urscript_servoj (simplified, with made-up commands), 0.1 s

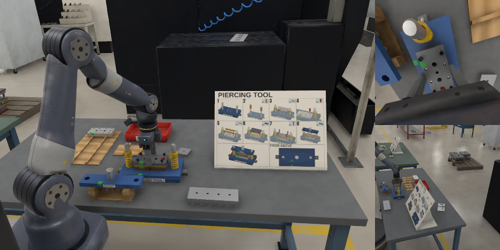R joints 27 30 98 0 53 -118, 417 -184 68, -1 0 -100, 100 2 -1, 60. Torso joints 487. Base. Camera -494 -471 650, 89 14 -43, 13 -99 -4
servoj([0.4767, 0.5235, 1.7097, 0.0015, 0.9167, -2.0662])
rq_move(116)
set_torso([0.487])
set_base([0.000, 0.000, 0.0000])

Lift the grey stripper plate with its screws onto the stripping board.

servoj([0.4762, 0.5095, 1.7019, 0.0014, 0.9385, -2.0658])
rq_move(139)
set_base([0.000, 0.000, 0.0001])
